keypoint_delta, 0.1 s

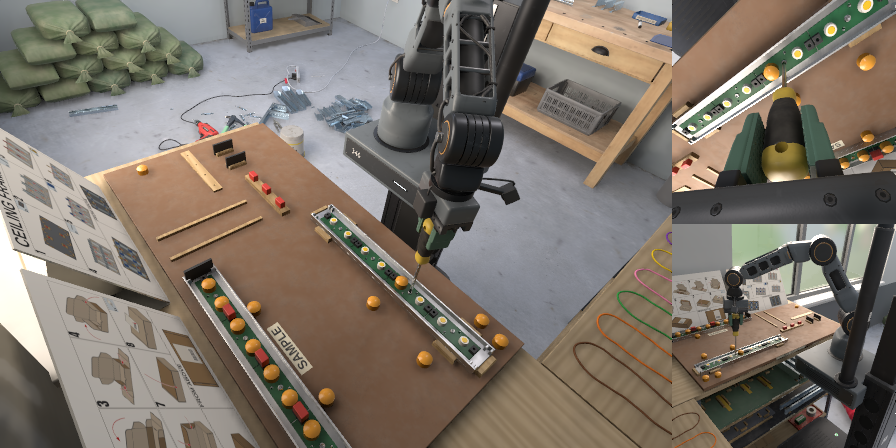R 211 475 464, 0 100 -1, 26 -1 -97, 31. Base. Camera 680, 6 71 70, 100 -9 0

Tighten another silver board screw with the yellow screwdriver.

R501505499522500491475500509 B500500500
